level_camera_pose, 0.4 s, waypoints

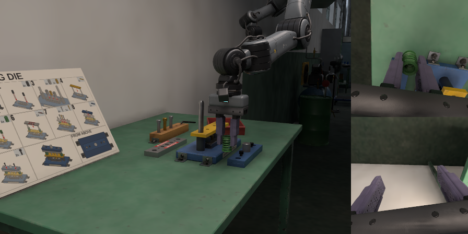R 415 93 1868, 0 100 0, -27 0 -96, 94. L 139 226 890, 0 100 -1, -89 0 46, 26. Base. Camera 1160, 0 18 98, 100 0 0
R604523717500600500473500404094 L535556472500600499411500546026 B500500500

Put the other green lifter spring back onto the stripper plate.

L530531481500600500411500546000
